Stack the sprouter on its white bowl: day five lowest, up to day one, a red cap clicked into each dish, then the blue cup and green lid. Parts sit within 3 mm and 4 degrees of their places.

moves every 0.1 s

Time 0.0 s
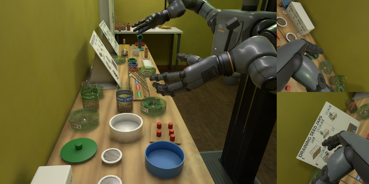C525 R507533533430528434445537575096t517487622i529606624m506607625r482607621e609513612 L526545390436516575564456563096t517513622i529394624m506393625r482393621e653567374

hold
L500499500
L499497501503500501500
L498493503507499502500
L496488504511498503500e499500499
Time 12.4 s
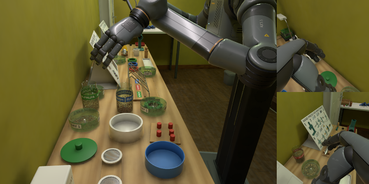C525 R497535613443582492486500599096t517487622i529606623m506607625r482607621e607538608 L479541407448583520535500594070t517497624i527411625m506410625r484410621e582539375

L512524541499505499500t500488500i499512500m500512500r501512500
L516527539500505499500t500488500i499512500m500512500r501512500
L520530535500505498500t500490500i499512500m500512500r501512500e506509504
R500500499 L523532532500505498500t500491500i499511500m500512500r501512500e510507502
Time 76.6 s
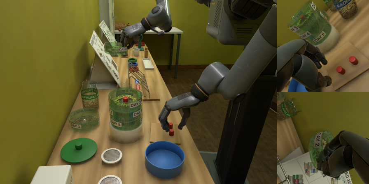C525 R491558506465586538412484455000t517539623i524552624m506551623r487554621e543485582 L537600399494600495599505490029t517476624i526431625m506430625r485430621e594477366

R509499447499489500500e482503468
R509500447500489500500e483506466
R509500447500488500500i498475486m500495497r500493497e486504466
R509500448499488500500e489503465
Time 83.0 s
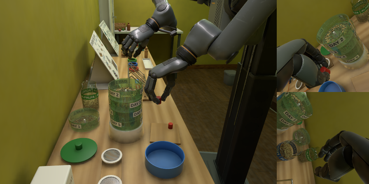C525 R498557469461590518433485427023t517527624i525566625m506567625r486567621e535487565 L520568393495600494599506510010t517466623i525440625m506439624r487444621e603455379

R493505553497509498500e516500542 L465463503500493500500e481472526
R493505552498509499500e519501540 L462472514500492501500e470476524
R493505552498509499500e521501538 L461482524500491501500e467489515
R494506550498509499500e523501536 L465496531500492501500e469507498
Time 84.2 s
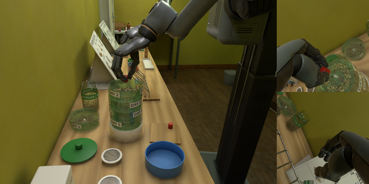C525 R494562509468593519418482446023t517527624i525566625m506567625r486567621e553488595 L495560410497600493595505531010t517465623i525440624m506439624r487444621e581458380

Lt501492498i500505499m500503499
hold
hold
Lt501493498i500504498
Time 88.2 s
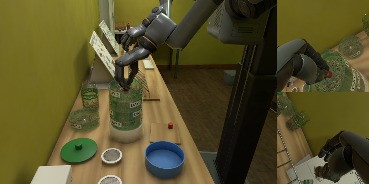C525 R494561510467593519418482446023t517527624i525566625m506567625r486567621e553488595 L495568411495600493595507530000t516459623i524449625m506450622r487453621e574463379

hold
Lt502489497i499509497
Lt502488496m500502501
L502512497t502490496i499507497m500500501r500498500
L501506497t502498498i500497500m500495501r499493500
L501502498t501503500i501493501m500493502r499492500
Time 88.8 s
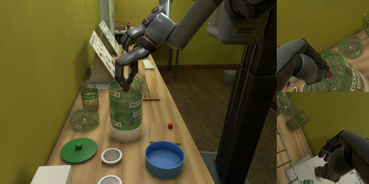C525 R494562510468593519418482446023t517527624i525566625m506567625r486567621e553488596 L495568411496600493595506530000t516459623i524448625m506450622r487451621e575463379

L501497498t501511501i501488500m500486502r499489500
L501488499t501507502i501491500m500491503e509496498
L501479500t500511501i501491499m500490501r499491500e514493498
L499475495499503501500t500507500i501494499m500494500r499491500e520493496
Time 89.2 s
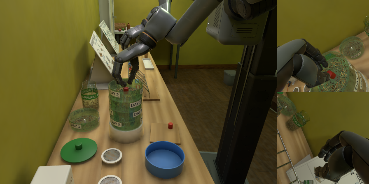C525 R493562510468593520417483446023t517527624i525566625m506567625r486567621e553488596 L495563411496600493595505530013t517468624i525438625m506438625r486440621e579462378

L496477486498508502500e522491498
R500500499 L493482476497512503500i500498500e520487503
L491487469496516503500r500499500
L490490466496518504500
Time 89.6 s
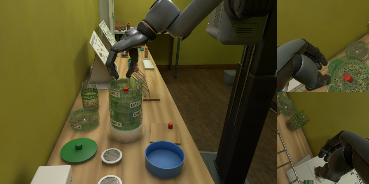C525 R493562509468593519418483446023t517527624i525566625m506567625r486567621e553488595 L492555401491599491599510513023t517473623i525434624m506434624r486433621e588457378

L490491466496518504500
L490493467496517504500
L488495469496518504500
L486500474496518504500
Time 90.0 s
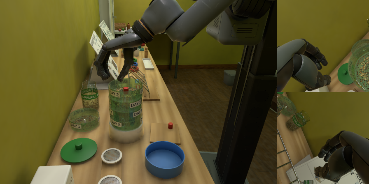C525 R493562509468593519418483446023t517527624i525566625m506567625r486567621e553488595 L487551387482598489597517485023t517473623i525434624m506434624r486433621e593461375

L484506478496517504500
L481513484497517504500
R500500501 L478519491496518504500
L477522498496518504500
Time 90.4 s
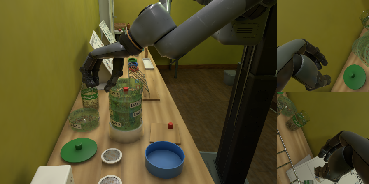C525 R493561509468593519418483446023t517527624i525566625m506567625r486567621e553488596 L478556380473596489588521458023t517473623i525434624m506434624r486433621e590475367

L477524502496518504500
L479525507496518505500
L482525512496517505500
L485526516496517504500
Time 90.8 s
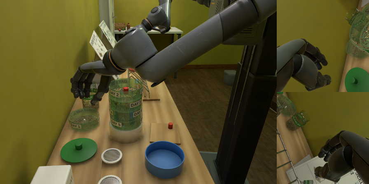C525 R493562510468593519418483446023t517527624i525566625m506567625r486567621e553488596 L469568383464593493572522434023t517473623i525434624m506434624r486433621e581490365

L487526520496518504500
L489526522497518504500
L490526523497517505500
L491526523496517505500
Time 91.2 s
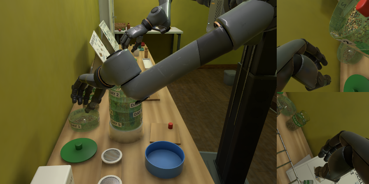C525 R493562510468593520418483446023t517527624i525566625m506567625r486567621e553488596 L463579393457590499550523416023t517473623i525434624m506434624r486433621e573504366

L491526523496518504500e478523510
R500500500 L490526523496518504500
L489525523496517504500
L490524521496516504500
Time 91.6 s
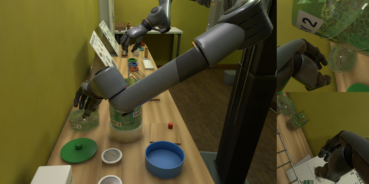C525 R493562510468593520418483446023t517527624i525566625m506567625r486567621e553488596 L459590403451587506523519405023t517473623i525434624m506434624r486433621e563515372

L492520518497514503500
L495513513498509502500
L498506506499504501500
hold
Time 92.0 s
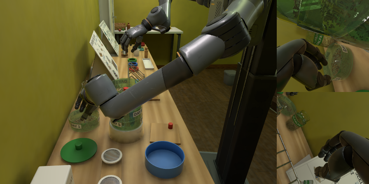C525 R493562510468593520417483446023t517527624i525566625m506567625r486567621e553488596 L456597409450586510508517402023t517473623i525434624m506434624r486433621e557520377

hold
hold
hold
L501509500
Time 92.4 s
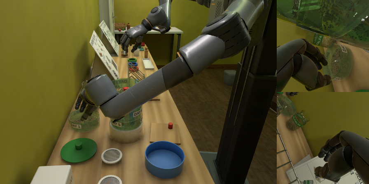C525 R493562510468593520418483446023t517527624i525566625m506567625r486567621e553488596 L456597409450586510509517402023t517473623i525434624m506434624r486433621e557520377

L501519500
L501523500
L501522500
L501519500
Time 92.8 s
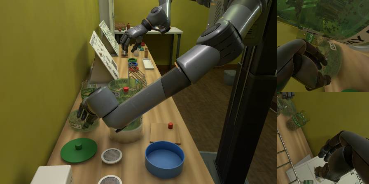C525 R493562510468593520418483446023t517527624i525566625m506567625r486567621e553488596 L457607409450586511508517402023t517473623i525434624m506434624r486433621e556526380

L500515500
L500508500
hold
L500500500
Lt500498500i500502500m500502500r500503500
Lt500495500i500504500m500505500r500505500
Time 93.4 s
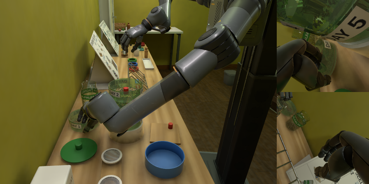C525 R493562510468593520418483446023t517527624i525566625m506567625r486567621e553488596 L457610409450586510509517402022t517473623i525434624m506434624r486433621e556529382

hold
Lt500496500i500504500m500505500r500505500
Lt500496500i500504500m500505500r500505500
Li500504500m500505500r500505500
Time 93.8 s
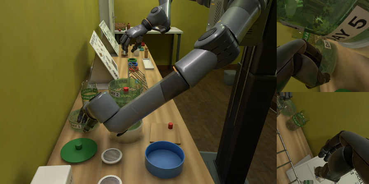C525 R493562510468593520418483446023t517527624i525566625m506567625r486567621e553488596 L457610409450586510509517402012t517468623i525439625m506440624r486440621e556529382

Lt500496500i500504500m500505500r500505500
Lt500496500i500505500m500505500r500505500
Lt500496500i500505500m500505500r500505500
Lt500496500i500505500m500504500r500501500
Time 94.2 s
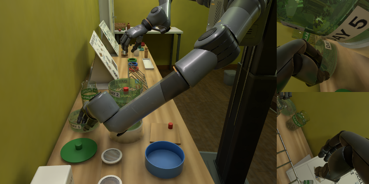C525 R493562510468593519418483446023t517527624i525566625m506567625r486567621e553488596 L457610409450586510508517402002t517463624i524444625m506446625r487445621e556529382

Lt500499500i500503500m500501500r500501500
Lt502485494i499508497m500503498r500503499
Lt504470485i499515492m500507495r500506498
Lt506461478i498520489m500510494r501507497
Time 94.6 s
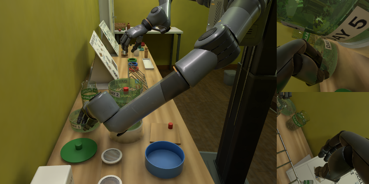C525 R493562510468593520418483446023t517527624i525566625m506567625r486567621e553488596 L457610409450586510509517402000t517461623i524447624m506448624r487445621e556529382

Lt506463479r501507497
R501500498t500498500i500502500m500502500r500502500 L500498500i498521489m500510494r501507497
R505503490499500499500t500497500i500503500m500503500r500503500 L500489500
R509507480499500498500 L500477500m500510495
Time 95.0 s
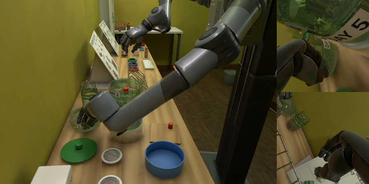C525 R494562508468593519417483446026t517526624i525568625m506568625r486568621e552489595 L457608409450586510508517402000t517460622i524447624m506449623r487446621e556528381

R514510468499499497500e480508479 L500465500
R519513459498499497500e476512472 L500457500
R522515455497498497500e477516467 L500451499
R522516454497498496500e478516465 L501449500
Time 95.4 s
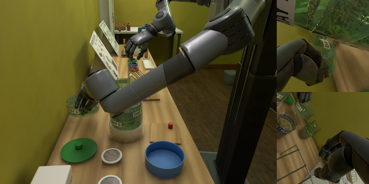C525 R502568491472595516418485445029t517524624i526569625m506570625r485569621e542494583 L457590409450586510509516402000t517460622i524447624m506449624r487446621e559516375

R521517453498498496500e479518460 L502448500
R521518453498498496500e483521460 L505449499500499500500
R522519454497498496500e487521461 L514452497500496500500
R522518453497498497500e490521460 L521452496501493500500
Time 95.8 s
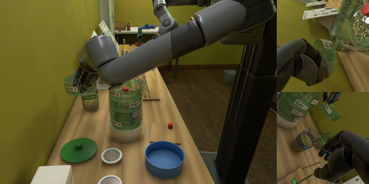C525 R511576470478597512418489444029t517524624i526569625m506570625r485569621e535503565 L459568408449586508512516402000t517460622i524447624m506449624r487446621e565501369

R522519454497498496500e494523459 L527455496501492500500
R521519455497498496500e497521460 L530458495501492500500
R520521456497498497500e500520460 L536468493501492500500
R521522455497498496500 L542478492500492500500
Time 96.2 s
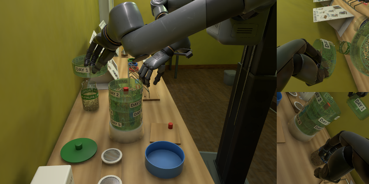C525 R521585450484598508419491442029t517524624i526569625m506570625r485569621e533512547 L473551405449586502524517405000t517460622i524447624m506449624r487446621e582484366

R521522455497499496500 L546490491500492500500
R520522457497498497500 L548501491501493500500
R520523458497498497500 L547509491500493500500t505465480r501508496
R518522460497498497500e518529470 L542512491500493500500
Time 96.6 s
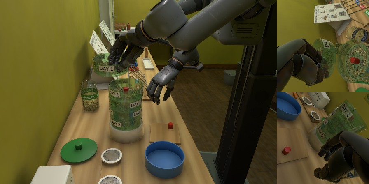C525 R530595430489599504420494440029t517524624i526569625m506570625r485569621e537522530 L493550401449586495536517408000t517460622i524447624m506449624r487446621e600467371

R514517469497499497500e519530480 L532512493500494500500
R509512478498499498500e517526487 L522510496500496500500
R504507489e511516494 L512506499
hold
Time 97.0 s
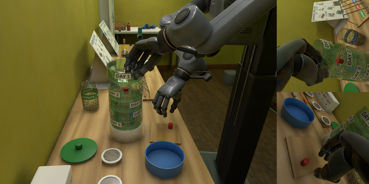C525 R535600420493600502421495439029t517524624i526569625m506570625r485569621e544533523 L504554398449586492542517411000t517460622i524447624m506449624r487447621e608465373

hold
hold
R504505495 L500506502499500500500
R508511489 L500512503498500501500
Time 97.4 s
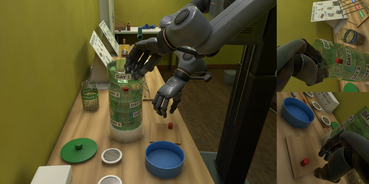C525 R535601419492600501421495439029t517524624i526569625m506570625r485569621e545533522 L504555399449586492541516410000t517460622i524447624m506449624r487447621e607465373

R507515489e512513490 L500512502
R505517492e515518494 L500509500
R503516496e513516497 L501507500
R502513499t500505500i500498500m500497500r500498500e510512500 L501505500
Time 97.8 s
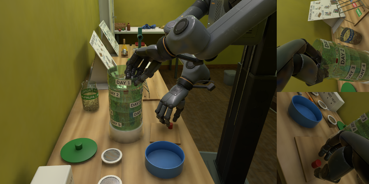C525 R538608415492600502421495439029t517524624i526569625m506570625r485569621e551540518 L504560399448585491541515410000t517460622i524447624m506449624r487447621e606468371

R500507501t500507500i499492500m500495500r501492500 L500503500498500500500
R500502501t500507500i500495500m500495500r500495500 L499501501497500499500
Rt500506500i500495500m500495500r500495500 L499501502497500497500
Ri500496500m500495500r500496500 L499502502497500497500
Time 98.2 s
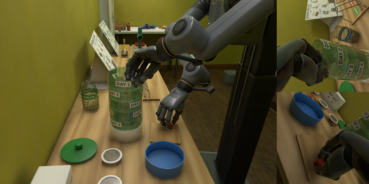C525 R538610415492600501421495439016t517531624i525564625m506564625r486564621e552541518 L504561399450586488541511410000t517460622i524447624m506449624r487447620e605468371

Rt501506498i500496499m500498499
Rt502516494i499491497m500497498r500495500 Lm500509495r500506497
Rt503523490i499487495m500496497
Rt502519493i499488496m500497499r500498500
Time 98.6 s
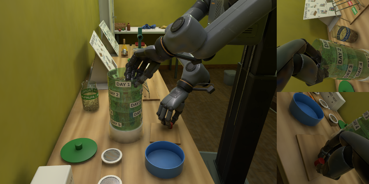C525 R538610415492600501421495439009t516536622i525564625m506560623r486558621e552541518 L504561399451586486542509409000t517460622i524447624m506449624r487447620e605468371

Rt503517494i499485495m500497499r500499500
Rt504517494i499483494m500496499
Rt505517494
Rt504510497i499487496m500499500
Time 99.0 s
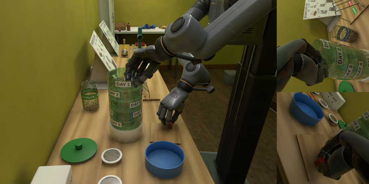C525 R538610415492600501421495439008t515537622i525564625m506559623r486558621e552541518 L504561399451586486542509409000t517460622i524447624m506449624r487447620e605468371

Rt504508497i499488496
Rt504508498i499489497 L499500498
Rt503508498 L499499497
Ri499490497m500501500
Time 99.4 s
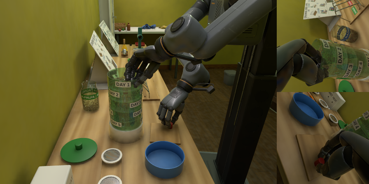C525 R538610415492600501421495439009t517535623i525563625m506559623r486557621e552541518 L504561399451586486541509409000t517460622i524447624m506449624r487447620e604467371

Rt502510497 L500500500499500500500t503472487i499516493m500507497r500504498
Rt502509497i499491497 Lt501490497i500506498m500502499r500502499
L501499501t500501500i500499500m500499500r500499500
Lt500501500i500499500r500499500
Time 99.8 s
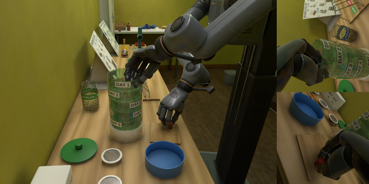C525 R538610415492600501421495439010t516535623i525563625m506560623r486557621e552541518 L504561399451586486542508409000t517461623i524446624m506448624r487446621e605467371

Rt503510497m500499500 Lt500501500i500498500m500498500r500498500
Rt503511497i499490497 Lt500501500i500498500m500498500r500498500
Rt503512497 Lt500505500i501494500m500492500r499494500
Ri499489497m500499500r500499500 Lt500508500i501493500m500492500r499493500
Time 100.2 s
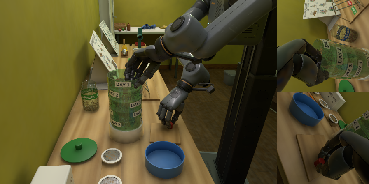C525 R538610415492600501421495439009t517535623i525563625m506559623r486557621e552541518 L504561399451586486541508409003t517464623i524443624m506445624r487443621e605467371

Lt500506500i500495500m500493500
Lt500503500
Rt503509497i499490497
Rt502507498i499491497 L500499500
